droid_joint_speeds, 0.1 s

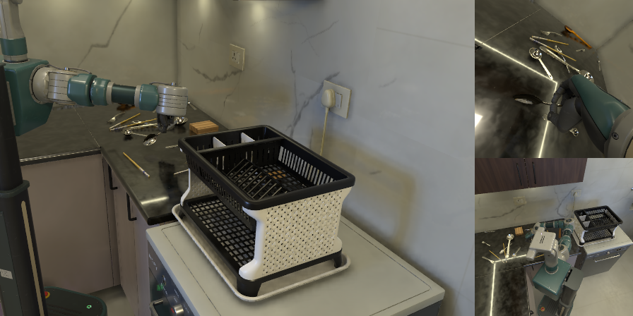R joints 73 78 -87 102 102 -42 -22, 502 -296 65, -5 7 -100, 78 62 1, 0, tips 18 37 106, 20 51 107, 6 44 67, -10 41 60, -21 40 54. Torso joints 720. Base. Camera -1141 -1055 761, 88 23 -41, 27 -96 4

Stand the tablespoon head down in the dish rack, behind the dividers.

[0.19, 0.57, 0.20, 0.51, -0.42, -0.26, 0.59, 1.00, 0.000, 0.000, 0.000, 0.000, 0.000, 0.000, 0.000, 0.001, -0.018, 0.001, 0.005, -0.015, -0.004, 0.007, -0.013, 0.000, 0.000, 0.000, 0.00]
